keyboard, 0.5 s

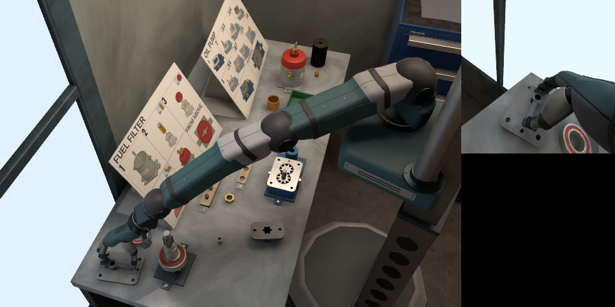R -334 1180 586, -6 93 -36, -99 0 16, 59, tips 15 11 125, 24 84 126, 7 84 125. Camera 1207, -2 77 64, 100 2 0

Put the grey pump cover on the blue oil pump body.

> r29 x15
